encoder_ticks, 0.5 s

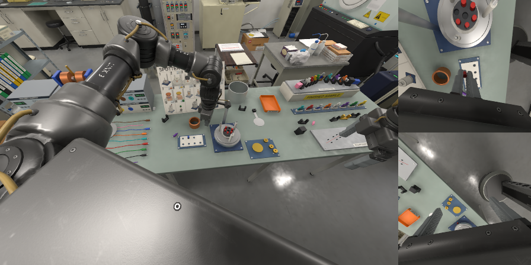R joints 130 39 -128 115 -68 22 -110, 480 -310 1182, 0 0 -100, -100 0 0, 110. L joints 96 21 -115 96 -67 4 -98, 530 173 1002, 0 0 -100, -99 -14 0, 9. Torso joints 863. Base. Camera 115 30 1547, 51 23 -82, 41 -91 0
3523,2495,593,3358,1276,2301,796,110,3144,2282,742,3137,1284,2092,938,9,863,0,0,2048

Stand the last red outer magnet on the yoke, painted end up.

3523,2495,594,3357,1276,2302,797,110,3159,2088,744,2882,1264,2209,823,6,863,0,0,2048
